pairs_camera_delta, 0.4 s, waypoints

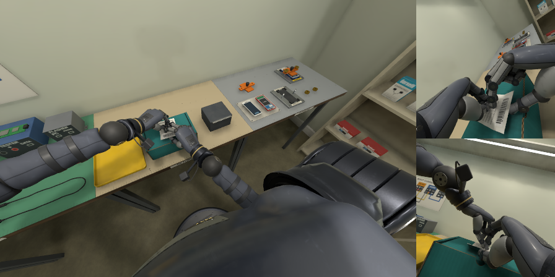R -158 -18 568, -73 -15 67, -19 -89 -41, 20, tips 13 28 124, 24 63 125, 6 63 125, -10 41 61, -22 41 55. L -181 -54 607, 18 24 95, -46 88 -13, 0, tips 14 -47 122, 24 -51 126, 5 -52 125, -10 -43 56, -22 -42 51. Base. Camera 569, 0 -56 -83

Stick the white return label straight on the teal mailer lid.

R: position x=+1 y=+0 z=-2 rotation rx=-0.1 ry=+0.0 rz=+0.0 grip=+1 thumb thumb_x=+5 thumb_y=-1 thumb_z=+0 index index_x=+0 index_y=+0 index_z=+0 middle middle_x=+0 middle_y=+0 middle_z=+0 ring ring_x=+0 ring_y=+0 ring_z=+4 little little_x=+1 little_y=-3 little_z=+3 | L: position x=+1 y=+7 z=+6 rotation rx=-0.9 ry=+0.0 rz=+0.1 thumb thumb_x=+2 thumb_y=-7 thumb_z=-3 index index_x=-2 index_y=+8 index_z=-3 middle middle_x=+0 middle_y=+8 middle_z=-4 ring ring_x=+0 ring_y=+0 ring_z=+0 little little_x=+0 little_y=+0 little_z=+0 | base forward=+0 left=+0 turn_left=+0.0
